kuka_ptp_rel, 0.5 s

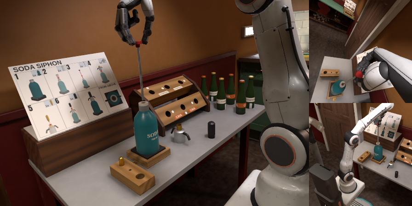R joints 17 12 62 -2 117 -107, 581 -14 1237, -1 3 -100, 53 85 2, 25, tips 21 42 176, 34 87 178, 9 91 177, -14 61 79, -31 59 72. Torso joints 412. Base. Camera -41 544 1278, 67 -67 -32, -72 -69 -8

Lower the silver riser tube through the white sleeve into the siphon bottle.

PTP_REL {A1 -0.50, A2 -1.25, A3 2.99, A4 0.94, A5 -2.56, A6 0.38}
GRIP(9.6)
